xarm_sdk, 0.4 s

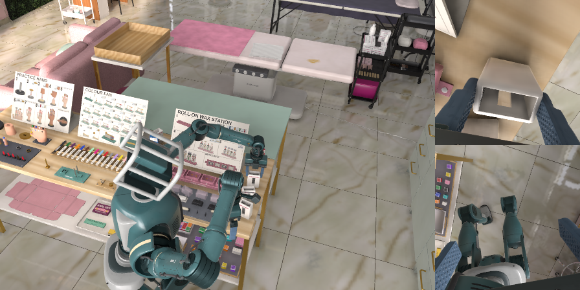R 311 -166 390, 0 0 -100, 0 -100 0, 110. L 580 378 75, 1 0 -100, 95 -30 0, 63. Base. Camera 68 -1023 1466, 17 76 -63, 98 -19 4
right.set_servo_cartesian([310.9, -166.2, 389.9, 180.0, 0.0, 0.0])
right.set_gripper_position(850)
left.set_servo_cartesian([580.3, 378.2, 75.4, 179.7, -0.3, 72.3])
left.set_gripper_position(490)
base.move(0.0, 0.0, 0.0)

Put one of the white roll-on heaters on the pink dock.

right.set_servo_cartesian([310.6, -166.4, 390.0, 180.0, 0.0, 0.0])
left.set_servo_cartesian([573.3, 379.9, 162.0, 179.8, -0.2, 72.0])
left.set_gripper_position(422)
base.move(-0.2, -0.1, 0.0)
